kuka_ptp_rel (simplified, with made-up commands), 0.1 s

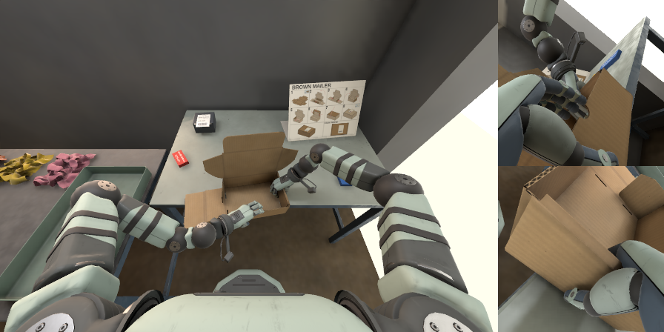R joints 77 35 85 73 59 -22 -141, 482 -141 799, -8 -8 -99, -7 99 -8, 4, tips 11 36 104, 17 52 104, 3 54 104, -10 56 102. L joints 78 36 39 130 -46 33 -128, 357 -18 862, 31 -43 -85, -48 70 -53, 62, tips 13 -2 104, 18 -76 106, 3 -76 105, -11 -77 102. Torso joints 739. Base. Head 0 52. Camera 127 1 1465, 61 0 -79, 0 -100 0

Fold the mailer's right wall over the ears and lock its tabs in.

R: PTP_REL {A1 0.26, A2 -0.15, A3 -0.17, A4 0.32, A5 0.23, A6 0.69, A7 0.43}
R: GRIP(0.0)
L: PTP_REL {A1 2.39, A2 -0.35, A3 -0.09, A4 -0.14, A5 3.08, A6 1.08, A7 3.93}
L: GRIP(61.9)
